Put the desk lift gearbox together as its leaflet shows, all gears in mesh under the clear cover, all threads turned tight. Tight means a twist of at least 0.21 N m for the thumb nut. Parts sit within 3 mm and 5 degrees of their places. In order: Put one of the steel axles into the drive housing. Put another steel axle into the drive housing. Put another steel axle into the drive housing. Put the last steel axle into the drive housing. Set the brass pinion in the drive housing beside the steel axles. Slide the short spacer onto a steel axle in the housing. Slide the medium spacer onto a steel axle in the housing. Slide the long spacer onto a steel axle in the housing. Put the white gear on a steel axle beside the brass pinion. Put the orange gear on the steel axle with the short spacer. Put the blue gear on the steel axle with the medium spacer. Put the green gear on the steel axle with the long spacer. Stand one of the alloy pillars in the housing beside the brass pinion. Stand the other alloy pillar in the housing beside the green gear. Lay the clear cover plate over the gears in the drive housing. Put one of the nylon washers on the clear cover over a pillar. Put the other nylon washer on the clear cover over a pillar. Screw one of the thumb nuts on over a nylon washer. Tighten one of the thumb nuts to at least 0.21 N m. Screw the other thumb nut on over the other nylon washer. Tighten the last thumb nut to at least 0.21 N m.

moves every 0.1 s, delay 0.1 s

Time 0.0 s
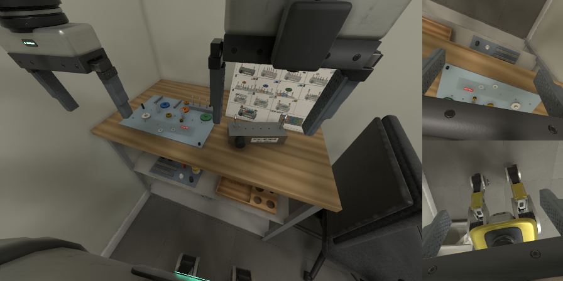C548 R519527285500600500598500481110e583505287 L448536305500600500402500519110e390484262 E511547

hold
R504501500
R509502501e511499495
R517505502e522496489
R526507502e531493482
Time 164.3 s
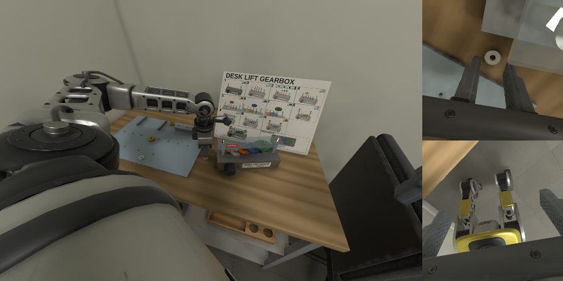C543 R566534255500600500571500429110e612502205 L496605345500600500505500400028e427534332 E545543

L500517500
L500511500
L500506499
hold
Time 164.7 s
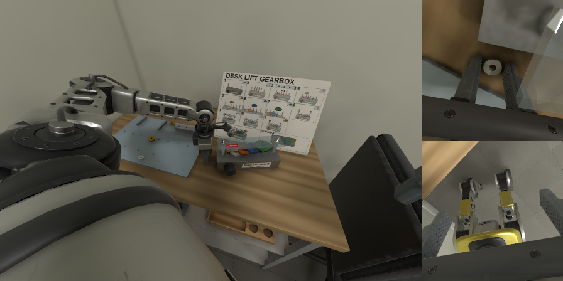C543 R566534255500600500571500429110e612502205 L496611345500600500505500400028e428536332 E545543

L500500500
L500499500500500499497
hold
L500500500500500500497
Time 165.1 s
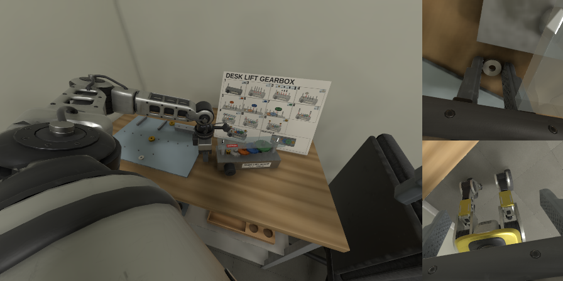C543 R566534255500600500571500429110e612503205 L496611345500600500505500400025e428536332 E545543

hold
L500500500500500500497
hold
L500500500500500500497
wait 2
L500493500
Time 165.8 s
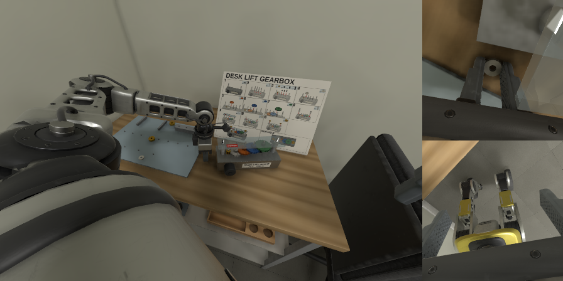C543 R566534255500600500571500429110e612502205 L496611345500600500505500400021e428536332 E545543

L500485500
L500474501
L500465500
L500459500
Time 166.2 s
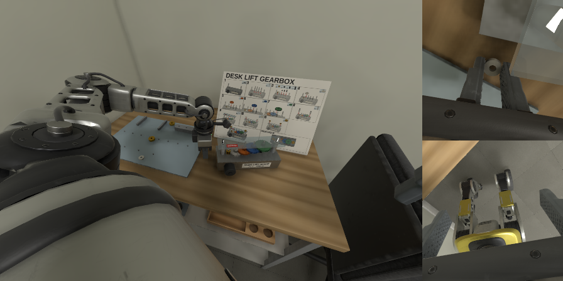C543 R566534255500600500571500429110e612503205 L496605345500600500505500400021e427534332 E545543

L500457500
L503456499
L507457498e506491505
L516462495
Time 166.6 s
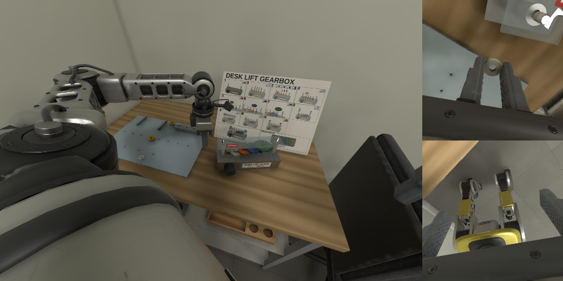C543 R566534255500600500571500429110e612503205 L496586345500600500505500400021e425531331 E545543

L525470493
L532484490
L533496490
L524506493
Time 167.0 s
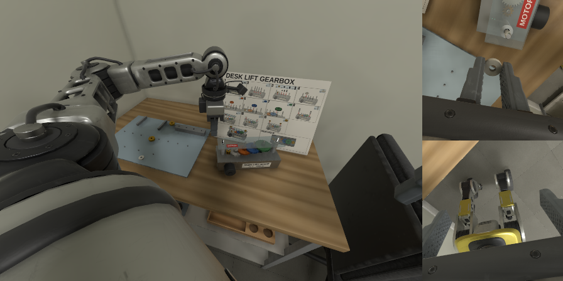C543 R566534255500600500571500429110e612502205 L506574342500600500505500400021e435529336 E545543

L512511497
L504509499
hold
hold
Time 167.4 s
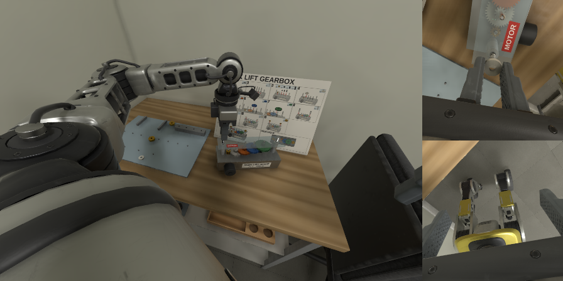C543 R566534255500600500571500429110e612502205 L513577340500600500505500400021e441531338 E545543

hold
L500503500
L500506500
L499507500
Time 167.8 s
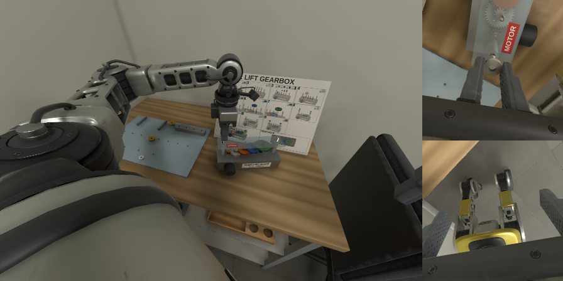C543 R566534255500600500571500429110e612502205 L513578340500600500505500400021e441531338 E545543

L500507500
L500506500
L500506500
L500507500
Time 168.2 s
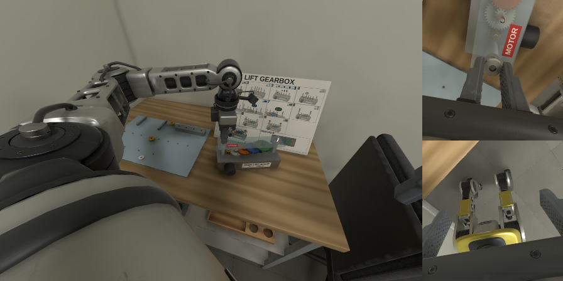C543 R566534255500600500571500429110e612503205 L513580340500600500505500400021e441532338 E545543

L500507500
L500507500
L500507500
hold
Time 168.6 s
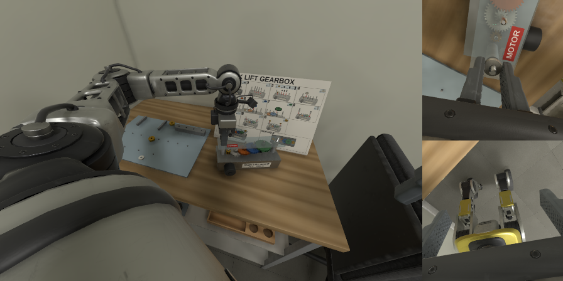C543 R566534255500600500571500429110e612503205 L513584340500600500505500400021e441533338 E545543

L500501500
L500501500
hold
L500501500500500500510
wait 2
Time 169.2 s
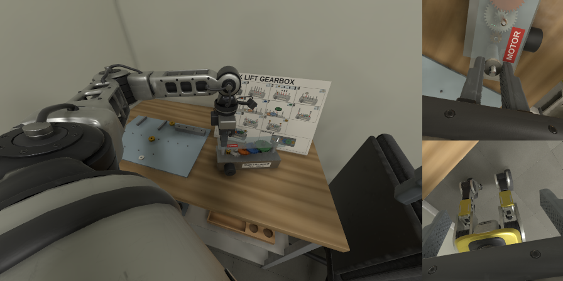C543 R566534255500600500571500429110e612503205 L513584340500600500505500400028e441533338 E545543

hold
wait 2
L500492500
L498483500500500500497
L489478500500500500497
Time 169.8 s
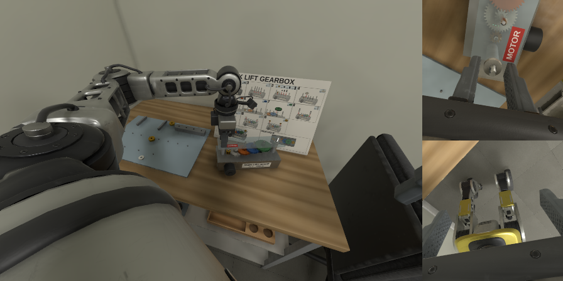C543 R566534255500600500571500429110e612502205 L513583340500600500505500400030e441533338 E545543

L477479501
L463488502
L452498502
L446505502
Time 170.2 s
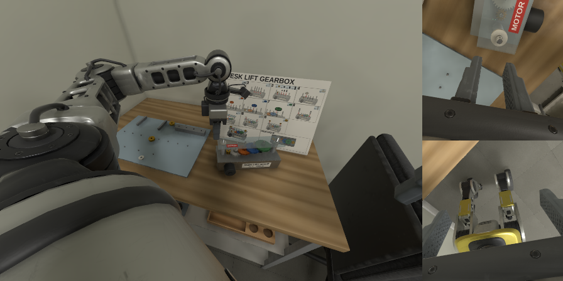C543 R566534255500600500571500429110e612503205 L503575340500600500505500400027e432530335 E545543

L446508501
L447511501
L447512502
L447512502e466489458
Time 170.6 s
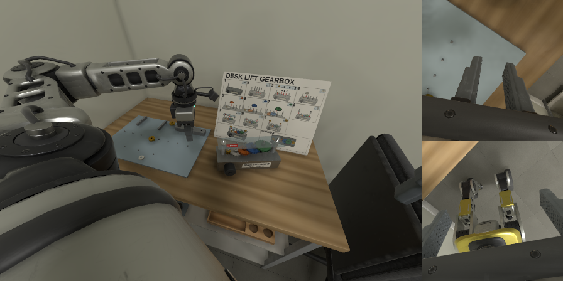C543 R566534255500600500571500429110e612503205 L480578341500600500505500400027e411525320 E545543

L447513502
L447513502
L447513502
L448513502
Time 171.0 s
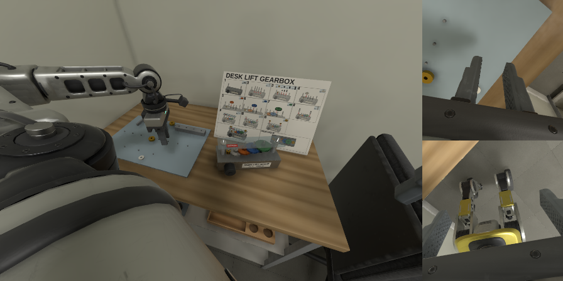C543 R566534255500600500571500429110e612503205 L457584342500600500505500400027e398520301 E545543

L450515502e488495467
L455519501
L461522501
L474521501
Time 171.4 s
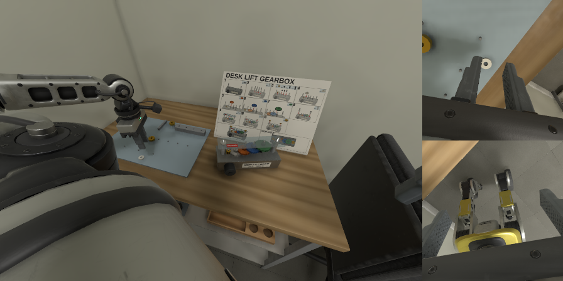C543 R566533255500600500571500429110e612502205 L436591343500600500505500400027e393517288 E545543

L487518501
L496511501
L499504500
hold
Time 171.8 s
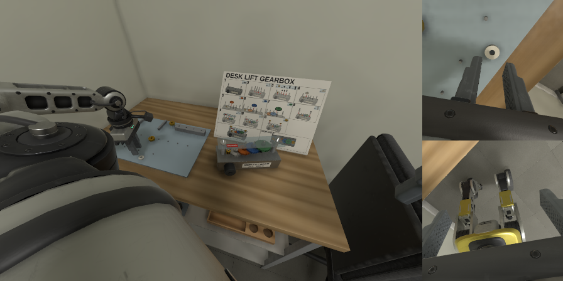C543 R566533255500600500571500429110e612502205 L429598343500600500505500400027e393516286 E545543

hold
L500505500
L501512500
L501519501
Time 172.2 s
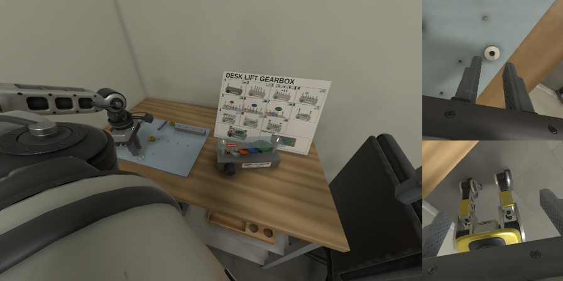C543 R566533255500600500571500429110e612502205 L429600343500600500505500400027e393516287 E545543

L501522501e501506508
L500519500
L500513500
hold
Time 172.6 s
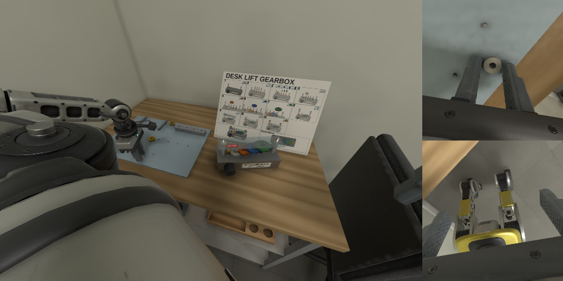C543 R566534255500600500571500429110e612503205 L429608343500600500505500400027e394519290 E545543

L500502500
L500500500
L500500500500499500497
hold
L500500500500500500497
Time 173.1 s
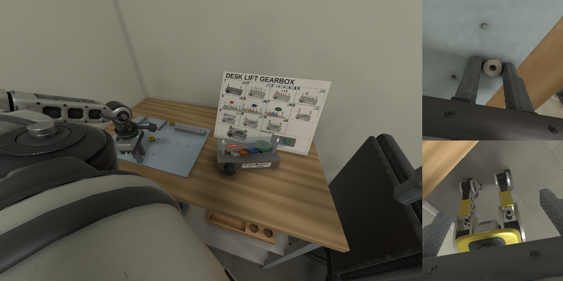C543 R566534255500600500571500429110e612503205 L429609343500600500506500400024e394519291 E545543

hold
L500500500500500500497
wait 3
L500492500
L501484500
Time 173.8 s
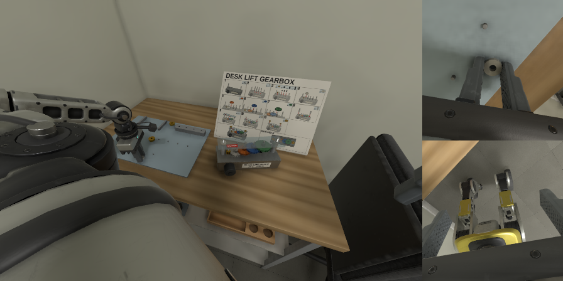C543 R566534255500600500571500429110e612503205 L429609343500600500506500400022e394519291 E545543

L504478499
L510475499
L524475500e500502502
L537477500
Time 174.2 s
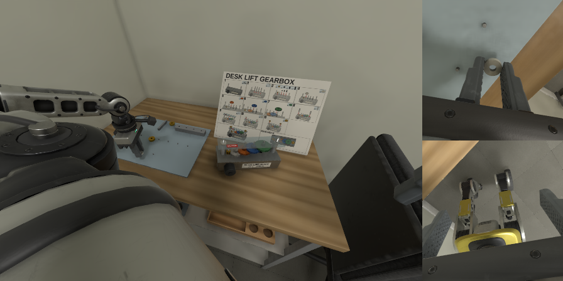C543 R566534255500600500571500429110e612503205 L431601343500600500506500400022e393517288 E545543

L545479501
L548481500
L550483499
L550483500
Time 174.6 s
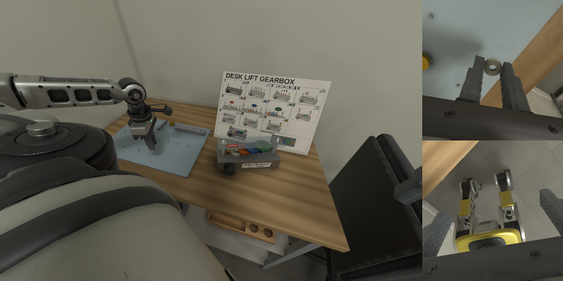C543 R566534255500600500571500429110e612502205 L449591343500600500506500400022e396519297 E545543

L550483500
L550483500
L550484500
L550484500
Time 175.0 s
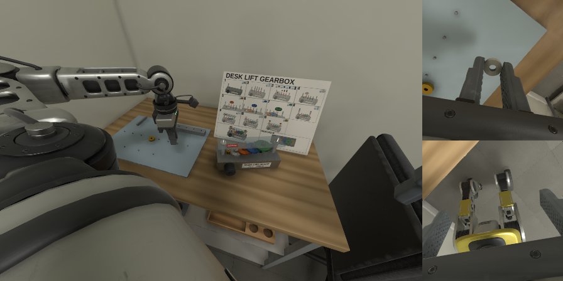C543 R566534255500600500571500429110e612502205 L470584343500600500506500400022e405523313 E545543

L550485500
L550487500
L551489500
L552491500e549503528
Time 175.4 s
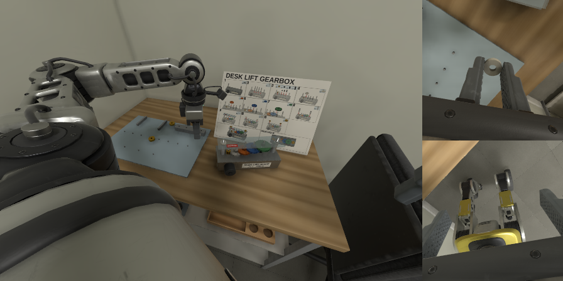C543 R566534255500600500571500429110e612502205 L492577343500600500506500400022e422528329 E545543

L553494500
L552495500
L552497500
L552498500
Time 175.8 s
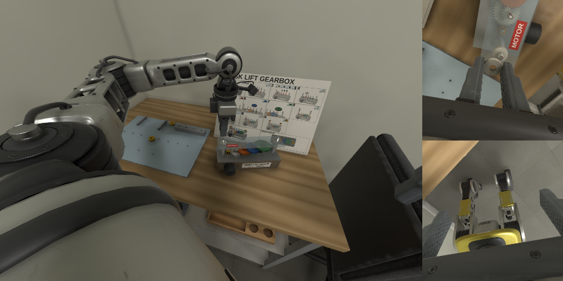C543 R566533255500600500571500429110e612502205 L515574343500600499506499400022e444529339 E545543

L552498499
L553498500
L553498500
L552499500
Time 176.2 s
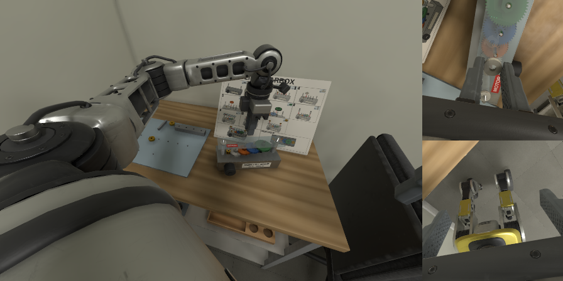C543 R566533255500600500571500429110e612502205 L538573343500600499506499400022e467530342 E545543

L549500500
L544503500
L530509501
L515513501
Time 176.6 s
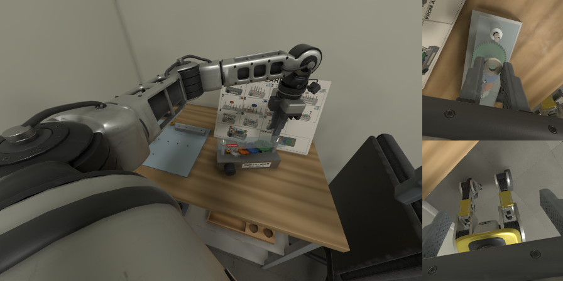C543 R566533255500600500571500429110e612502205 L559573342499600499506499400022e488529339 E545543

L504510501
L501504501
hold
hold
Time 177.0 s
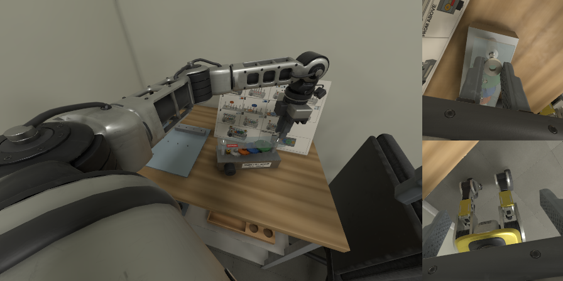C543 R566533255500600500571500429110e612502205 L563577343500600500506500400022e491530337 E545543

L499504500
L499507500
L500508501
L500506501
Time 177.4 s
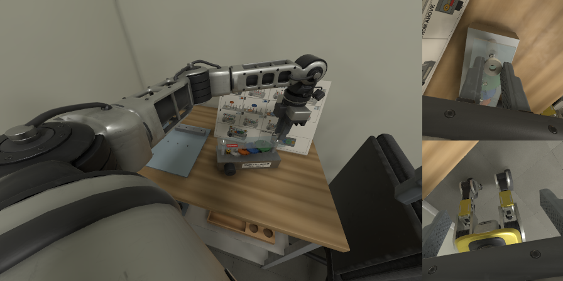C543 R566533255500600500571500429110e612502205 L563578343500600500506500400022e491531337 E545543

L500506500
L500506500
L500507500
L500507500
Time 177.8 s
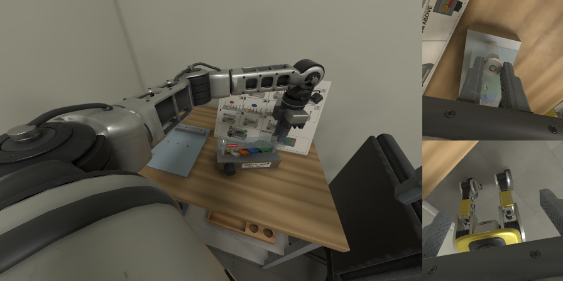C543 R566533255500600500571500429110e612502205 L563581343500600500506500400022e491532337 E545543

L500507500
L500507500
hold
hold
